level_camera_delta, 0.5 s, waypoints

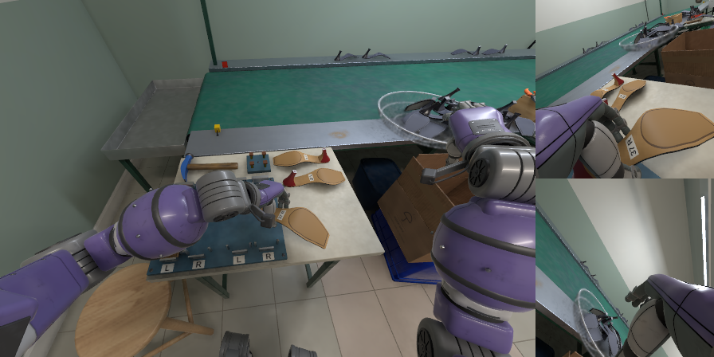R 419 257 330, 53 71 46, 7 -58 81, 96, tips 15 -12 123, 21 106 124, 4 106 125, -13 107 122. L 29 428 236, 25 97 -9, -45 3 -89, 43, tips 16 -17 124, 24 -76 125, 7 -73 125, -10 -42 56. Base. Head 10 50. Camera 510, 0 77 64, 100 0 0

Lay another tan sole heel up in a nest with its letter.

R500500500500500500500 L371499527499565499485t501488498i499506499m500507498r500501500 B500500500 E500500
